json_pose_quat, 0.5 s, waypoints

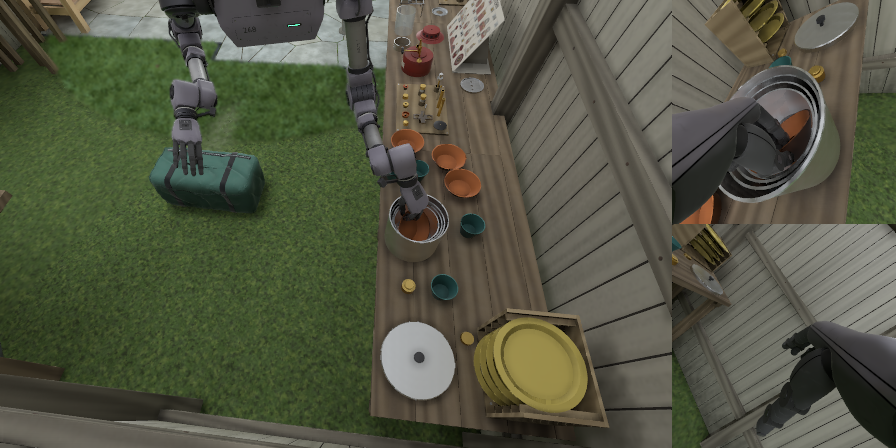R 285 -303 1094, 52 -19 -83, 84 26 47, 96, tips 15 -12 123, 26 106 124, 5 106 125, -16 106 122, -40 102 103. L 469 341 924, -13 -8 -99, -86 -49 16, 0, tips 15 -40 123, 21 -54 125, 5 -53 125, -12 -43 56, -28 -40 51. Base. Camera 1019 32 1867, -50 7 -86, 16 99 -2
{"right": {"position": [0.285, -0.303, 1.094], "rotation": [0.275, 0.600, 0.746, 0.093], "gripper": 0.096, "thumb": [0.015, -0.012, 0.123], "index": [0.026, 0.106, 0.124], "middle": [0.005, 0.106, 0.125], "ring": [-0.016, 0.106, 0.122], "little": [-0.040, 0.102, 0.103]}, "left": {"position": [0.469, 0.341, 0.924], "rotation": [0.069, 0.863, -0.498, -0.038], "gripper": 0.000, "thumb": [0.015, -0.040, 0.123], "index": [0.021, -0.054, 0.125], "middle": [0.005, -0.053, 0.125], "ring": [-0.012, -0.043, 0.056], "little": [-0.028, -0.040, 0.051]}, "base": [0.000, 0.000, 0.000]}

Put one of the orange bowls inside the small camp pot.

{"right": {"position": [0.284, -0.303, 1.094], "index": [0.026, 0.105, 0.124]}, "left": {"rotation": [0.070, 0.863, -0.498, -0.038], "gripper": 0.003, "thumb": [0.015, -0.038, 0.124], "index": [0.021, -0.057, 0.125], "middle": [0.005, -0.055, 0.125], "little": [-0.028, -0.041, 0.051]}}
